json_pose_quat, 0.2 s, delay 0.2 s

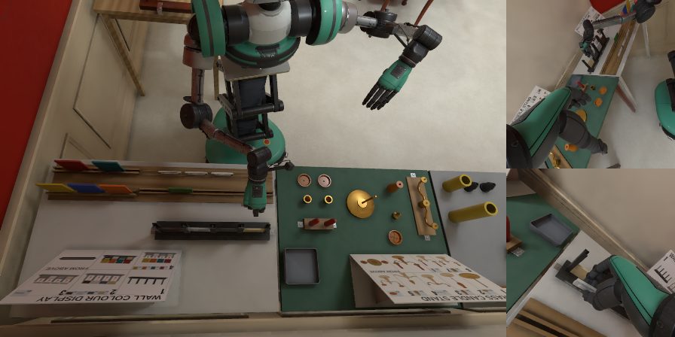R 605 -154 117, 4 -2 -100, 97 -25 5, 8, tips 15 34 124, 24 57 125, 6 58 125, -10 42 56, -22 41 51. L 347 333 308, 0 -1 -100, -58 81 -1, 90, tips 15 6 125, 21 -99 125, 4 -99 125, -12 -100 122, -28 -100 105. Base. Camera 788 -321 1083, -31 18 -93, 26 96 10
{"right": {"position": [0.605, -0.154, 0.117], "rotation": [0.021, 0.790, 0.612, 0.010], "gripper": 0.008, "thumb": [0.015, 0.034, 0.124], "index": [0.024, 0.057, 0.125], "middle": [0.006, 0.058, 0.125], "ring": [-0.010, 0.042, 0.056], "little": [-0.022, 0.041, 0.051]}, "left": {"position": [0.347, 0.333, 0.308], "rotation": [0.000, 0.306, -0.952, 0.003], "gripper": 0.090, "thumb": [0.015, 0.006, 0.125], "index": [0.021, -0.099, 0.125], "middle": [0.004, -0.099, 0.125], "ring": [-0.012, -0.100, 0.122], "little": [-0.028, -0.100, 0.105]}, "base": [0.000, 0.000, 0.000]}

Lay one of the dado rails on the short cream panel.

{"right": {"position": [0.675, -0.166, 0.150], "rotation": [0.030, 0.790, 0.612, 0.020], "gripper": 0.000, "thumb": [0.017, 0.049, 0.119], "index": [0.022, 0.048, 0.122], "middle": [0.006, 0.051, 0.122], "ring": [-0.010, 0.043, 0.056], "little": [-0.021, 0.041, 0.052]}, "left": {"rotation": [0.001, 0.306, -0.952, 0.004], "ring": [-0.013, -0.100, 0.122]}}
